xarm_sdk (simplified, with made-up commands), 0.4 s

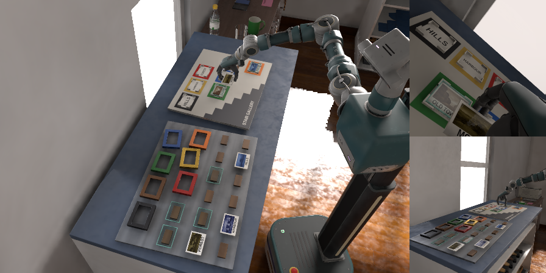R 394 -623 74, -8 0 -100, 90 -42 -8, 49, tips 15 14 124, 23 78 125, 7 78 125, -10 42 56, -22 41 51. Base. Camera 672 680 1144, -8 -65 -75, -99 11 1
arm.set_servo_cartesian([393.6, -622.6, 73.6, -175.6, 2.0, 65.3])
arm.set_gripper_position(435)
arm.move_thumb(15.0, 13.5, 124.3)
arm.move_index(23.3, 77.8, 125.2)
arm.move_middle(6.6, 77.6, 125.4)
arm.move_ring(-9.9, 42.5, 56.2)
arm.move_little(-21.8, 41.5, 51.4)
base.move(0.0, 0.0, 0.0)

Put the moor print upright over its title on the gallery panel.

arm.set_servo_cartesian([387.9, -703.9, 56.1, -175.7, 2.6, 64.7])
arm.set_gripper_position(306)
arm.move_thumb(16.3, 29.3, 122.3)
arm.move_index(22.7, 70.3, 124.2)
arm.move_middle(6.4, 68.9, 123.5)
arm.move_ring(-10.0, 42.3, 56.2)
arm.move_little(-21.4, 41.5, 51.4)
base.move(-0.2, -0.1, 0.0)
